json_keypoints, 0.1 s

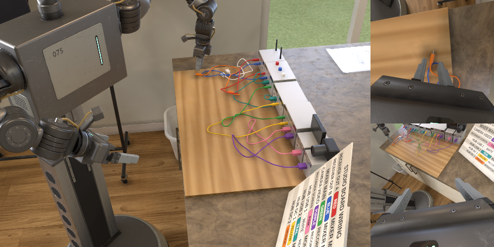R 432 -143 358, 4 75 -66, 100 -6 0, 110. L 32 698 68, -15 -6 -99, -35 94 0, 28. Base. Camera 1078 -602 1028, -52 59 -62, 77 63 -6
{"right": {"points": [426.9, -233.1, 437.3, 367.4, -139.3, 358.1, 497.2, -147.1, 358.0]}, "left": {"points": [49.9, 704.4, 186.2, 23.8, 719.9, 67.6, 40.8, 675.1, 67.7]}, "base": [0.0, 0.0, 0.000]}

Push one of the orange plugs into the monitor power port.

{"right": {"points": [427.3, -232.7, 437.0, 367.8, -138.8, 357.8, 497.6, -146.7, 357.7]}, "left": {"points": [47.4, 703.4, 159.6, 21.6, 719.5, 41.1, 38.2, 674.5, 41.0]}, "base": [0.0, 0.1, 0.000]}
